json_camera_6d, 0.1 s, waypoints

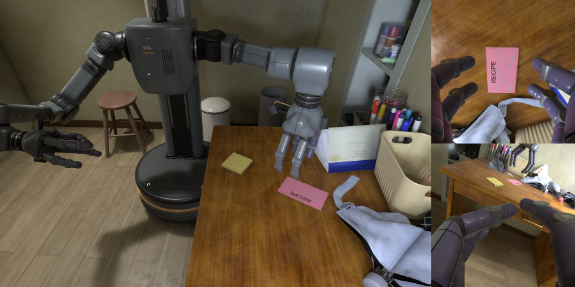R -379 17 774, 99 13 9, 7 21 -98, 5, tips 22 9 163, 22 34 182, -22 87 176, -22 -34 182. L 222 47 715, 3 80 59, 58 -49 64, 79, tips 22 49 176, 22 -49 176, -22 -49 176, -22 49 176. Camera 571, -3 -81 -59
{"right": {"position": [-0.379, 0.017, 0.774], "rotation": [0.143, -0.969, -0.201, 0.066, 0.212, -0.975], "gripper": 0.005, "thumb": [0.022, 0.009, 0.163], "index": [0.022, 0.034, 0.182], "middle": [-0.022, 0.087, 0.176], "ring": [-0.022, -0.034, 0.182]}, "left": {"position": [0.222, 0.047, 0.715], "rotation": [-0.811, -0.328, 0.484, 0.584, -0.495, 0.644], "gripper": 0.079, "thumb": [0.022, 0.049, 0.176], "index": [0.022, -0.049, 0.176], "middle": [-0.022, -0.049, 0.176], "ring": [-0.022, 0.049, 0.176]}}

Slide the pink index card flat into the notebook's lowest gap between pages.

{"right": {"position": [-0.379, 0.017, 0.773], "rotation": [0.143, -0.969, -0.201, 0.065, 0.212, -0.975], "gripper": 0.000, "thumb": [0.022, 0.031, 0.140], "index": [0.022, 0.017, 0.179], "middle": [-0.022, 0.087, 0.176], "ring": [-0.022, -0.017, 0.179]}, "left": {"position": [0.222, 0.053, 0.719], "rotation": [-0.811, -0.328, 0.484, 0.584, -0.495, 0.644], "gripper": 0.080, "thumb": [0.022, 0.049, 0.176], "index": [0.022, -0.049, 0.176], "middle": [-0.022, -0.049, 0.176], "ring": [-0.022, 0.049, 0.176]}}
